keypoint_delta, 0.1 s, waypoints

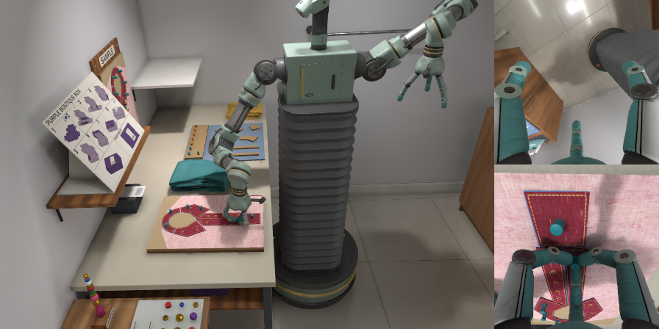R -89 1047 1182, -8 100 1, -51 -4 -86, 10, tips 0 -15 130, 10 5 129, -12 6 130. L 596 593 1295, 0 100 0, -100 0 -1, 142, tips 0 82 147, 71 -41 147, -71 -41 147. Base. Camera 1073, -3 55 84, 100 5 0

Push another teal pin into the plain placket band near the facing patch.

R501486501503501504496500493t500496500i502501500m497502500 L501500502500499500500500500 B500500500
